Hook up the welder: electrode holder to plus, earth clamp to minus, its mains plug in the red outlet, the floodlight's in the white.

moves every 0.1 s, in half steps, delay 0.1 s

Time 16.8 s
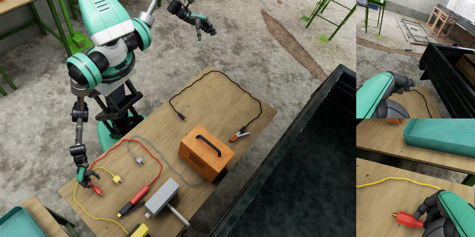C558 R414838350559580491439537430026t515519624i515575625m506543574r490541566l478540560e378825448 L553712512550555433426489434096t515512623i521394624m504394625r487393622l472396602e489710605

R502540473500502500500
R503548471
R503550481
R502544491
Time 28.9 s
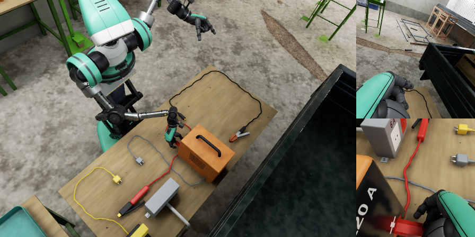C558 R527841413556581484430536438027t514517624i515576625m507544574r490540566l478539559e435808440 L553712512550555433426489434070t515512623i515397625m506456575r490460569l479461562e489710605

R465452525498480496500 L522546490495526509500t500485501i500508499
R453446536497472495500 L530562486492532509500t500487500
R443454538495466493500e431526470 L538584477491538508500t500487500i500506499
R436468535494464492500e421524466 L541602467489544507500t500487500i500511500
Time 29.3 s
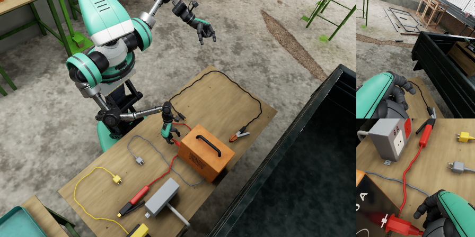C558 R521832418561579490440537429027t514517625i515576625m507544574r490540566l478539559e427812438 L557721510536555424416483448048t515497624i515410625m506456574r490460566l478461559e496721609

R435480505494472495500e422518465 L542616460490542502500t500488500i500513500
R438486468493484499500e431506464 L541620456493536499500t500491500i500510500m500500499
R439490432495494503500e436496461 L533622455494528495500t500502500i500501500m501500500e541644480
R439492411493498505500e437488459 L528622455494522492500t500499500i500502500m501500500e524638475
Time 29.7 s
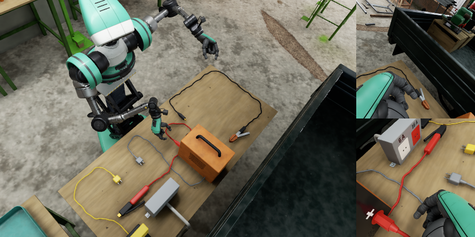C558 R508827420564577499456535417027t514517625i515576625m507544574r490540566l478539559e412815431 L565744502510550414406478476028t515482624i515423625m506456574r490460566l478461559e508748610

R440494401493500505500e437486459 L520626462494516492500t501487498i501516498m500500499r500500499l501499499e504624480
R441490400492500503500e438480462 L515626468491510492500t499500500i499500500m499500500r500500501l501500500e488602487
R440490401493500505500e438478465 L505630473489506491500t499501500i499498500r500500501e474594491
R439488403493502505500e438474468 L497630476491502492500t499505501i499493501m500500501r500500501l500500501e465588491
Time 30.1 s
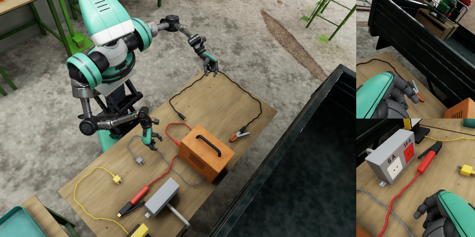C558 R497826403562578496456531416027t514517625i515576625m507544574r490540566l478539559e398813422 L569766494502547412402482489018t516477624i516431625m507456574r490460565l479461559e510774606

R439492403493502505500e438474471 L485632477494496495500e462590486
R440492401492500503500e441472473 L475628476497492497500
R441492400492500503500e444472476 L467624474502488501500
R440490401492500503500e449468480 L459620471509482505500
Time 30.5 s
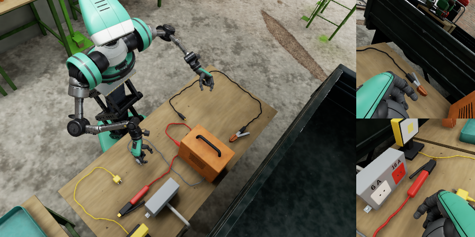C558 R482824380559580492455525414027t514517625i515576625m507544574r490540566l478539559e385807416 L568797488504541409402486489025t515481625i515425625m506457574r490460566l479461560e502792603

R445492408493500505500e456470484 L451614468518476513500
R450492417493500505500e464472487 L442606466523470520500
R461494438495502503500e474480491 L435594471526468528500
R474496459496502502500 L430578477530468533500
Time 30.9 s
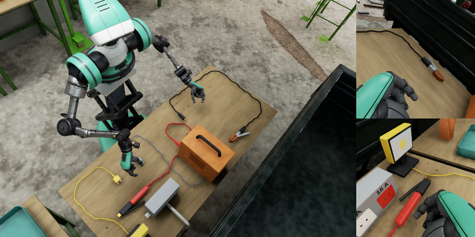C558 R470822361557581488455519413027t514517625i515576625m507544574r490540566l478539559e376801413 L558822482514551415406479472025t515481625i515425625m506457574r490460566l479461560e493810592

R488498480 L432560484530470536500
L437546491528474535500
R500498500 L447532494525480529500
L457522498520486525500
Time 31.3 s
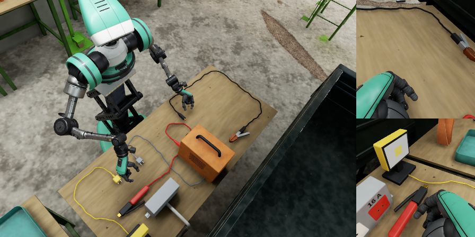C558 R467821355556582487454518413027t514517625i515576625m507544574r490540566l478539559e374799412 L546835478516568429420467450025t515481625i515425625m506457574r490460566l479461560e490820576

L469514500516490519500
L480510502511494512500
R500500500 L492504501
L497500500503500503500
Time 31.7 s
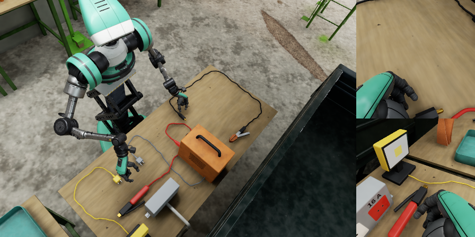C558 R467821355556582487454517413027t514517625i515576625m507544574r490540566l478539559e374799412 L537840478511579440431463438025t515481625i515425625m506457574r490460566l479461560e489822568

L500500500502500501500
hold
hold
L498508490500498500500
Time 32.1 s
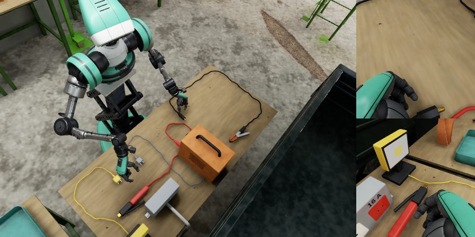C558 R467821355556582487454517413027t514517625i515576625m507544574r490540566l478539559e374799412 L536841478510580441432463437025t515481625i515425625m506457574r490460566l479461560e489822567

L495520478500496500500
L495532475500496500500
R500500500 L497542482
L499538492e496500502
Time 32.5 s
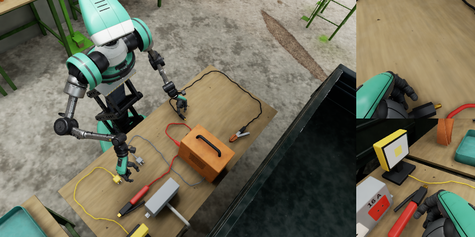C558 R467821355556582487454517413027t514517625i515576625m507544574r490540566l478539559e374799412 L536844475511580442433463436025t515481625i515425625m506457574r490460566l479461560e488823564

L500528497
L500514500
hold
hold
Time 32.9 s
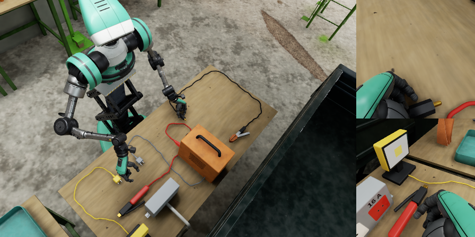C558 R467821355556582487454517413027t514517625i515576625m507544574r490540566l478539559e374799412 L536850474512580442433463436025t515481625i515426625m506457574r490460566l479461560e487823564

L499506502t500497500i500501500
L499510502t500494500i500505500
Lt500494500
Lt500494500i499504500
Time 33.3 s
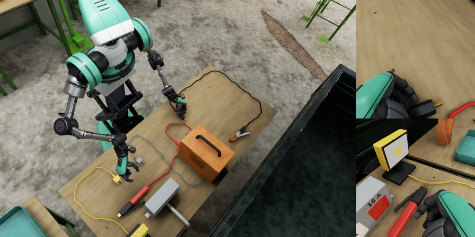C558 R467821355556582487454517413027t514517625i515576625m507544574r490540566l478539559e374799412 L536851474512580442433463436019t515477625i516430625m506457574r490460566l479461560e487823564

Lt500495500i499503501
Lt500495500i499503501
Lt500495500i500504501
Lt500498500i500501500
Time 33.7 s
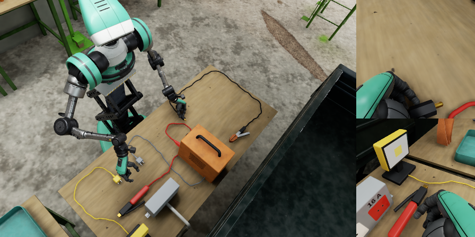C558 R467821355556582487454517413027t514517625i515576625m507544574r490540566l478539559e374799412 L536851474512580442433463436011t515472625i515435626m506457574r490460566l479461560e487823564

Lt501487496i502513496m500500499r500500498l500500499
Lt503474490i504526489m500500497r500500497l500500497
Lt504464484i506534483l501500497
Lm500500497r500500497
Lt504465484i507534483m500500497r500500497l501499497
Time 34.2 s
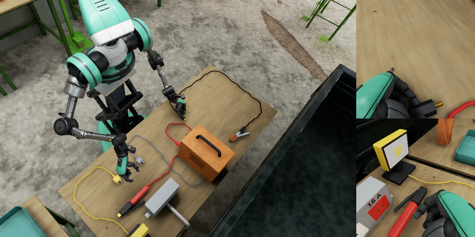C558 R467821355556582487454517413027t514517625i515576625m507544574r490540566l478539559e374799412 L536851474512580441433463436008t515470624i515437625m506456573r490460564l479461558e487823564

Lm500500497
L500498500m500500497r500500497
L500478500m500500497r500500497l500500498
L500456497t503469486i506531485m500500497l500500498
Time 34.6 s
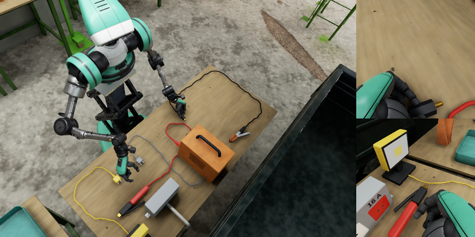C558 R467821355556582487454517413027t514517625i515576625m507544574r490540566l478539559e374799412 L536851474512580441433463436007t515469624i515437625m507456569r490460561l479460555e487823564

L496440480500498500500t502476491i504524490m500500497r500499497l500500498
L491440461500496500500t501483494i503518494m500500497l500499498
L483458430500494500500t502479493i504522492m500500497e514496422
L476482405500492500500t504475491i505525490m500499498r499499499e508492404
